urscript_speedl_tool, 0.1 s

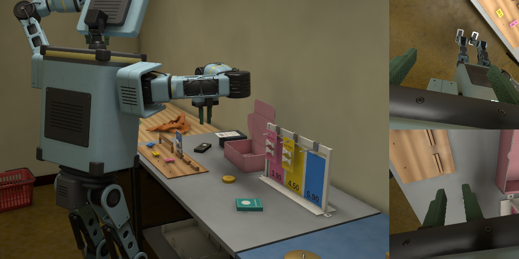R 47 518 1872, 1 100 -1, 90 0 43, 26. L -455 189 2078, 0 100 0, 84 0 -54, 110. Base. Camera 747, 0 28 96, 100 0 0

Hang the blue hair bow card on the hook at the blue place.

speedl(in_tool([0.209, -0.078, 0.052, 0.00, 0.00, 0.00]), a=5) # right
rq_move(196) # right
speedl(in_tool([0.000, 0.000, 0.000, 0.00, 0.00, 0.00]), a=5) # left
rq_move(0) # left
set_base([0.000, 0.000, 0.00])
